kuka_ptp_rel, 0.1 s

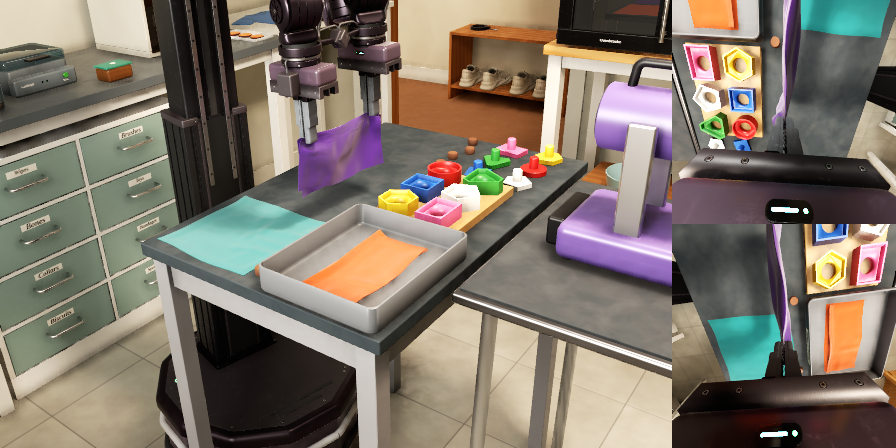R joints 87 20 -113 108 -67 -12 73, 373 -45 173, 3 1 -100, 98 22 3, 2. L joints -12 16 -30 124 23 -106 -66, 335 124 173, 2 1 -100, -98 -22 -2, 2. Torso joints 906. Base. Camera 1307 -673 570, -72 52 -45, 60 80 -5

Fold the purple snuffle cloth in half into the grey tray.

R: PTP_REL {A1 0.98, A2 0.80, A3 -0.15, A4 -1.34, A5 0.43, A6 1.23, A7 -2.56}
R: GRIP(0.0)
L: PTP_REL {A1 2.52, A2 -0.79, A3 -0.54, A4 -1.58, A5 -0.44, A6 -0.20, A7 0.50}
L: GRIP(0.0)
SET_torso({t1 -2.4})
